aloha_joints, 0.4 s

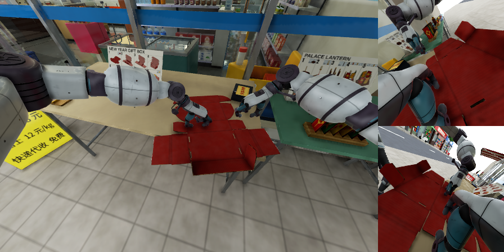R joints 92 56 -63 84 115 -78 -74, 733 -309 863, -1 8 -100, -8 99 8, 29, tips 24 24 133, 24 93 135, 8 54 93. L joints 121 31 -111 95 109 -36 -33, 708 -47 810, -1 1 -100, -10 100 1, 29, tips 24 -24 133, 24 -93 135, 8 -54 93. Torso joints 396. Base. Head 0 48. Camera 228 0 1345, 67 0 -74, 0 -100 0
[2.111, 0.533, -1.936, 1.657, 1.910, -0.636, -0.575, 0.25, 0.024, -0.024, 0.133, 0.024, -0.093, 0.135, 0.008, -0.054, 0.093, 1.613, 0.976, -1.104, 1.464, 2.000, -1.366, -1.300, 0.24, 0.024, 0.024, 0.133, 0.024, 0.093, 0.135, 0.008, 0.054, 0.093, 0.396, 0.000, 0.000, 0.000, 0.000, 0.837]

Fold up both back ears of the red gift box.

[2.076, 0.527, -1.934, 1.636, 1.896, -0.624, -0.589, 0.25, 0.024, -0.023, 0.133, 0.024, -0.093, 0.135, 0.008, -0.054, 0.093, 1.571, 0.956, -1.105, 1.432, 1.975, -1.340, -1.340, 0.25, 0.024, 0.024, 0.133, 0.024, 0.093, 0.135, 0.008, 0.054, 0.093, 0.396, 0.000, 0.000, 0.000, 0.001, 0.837]
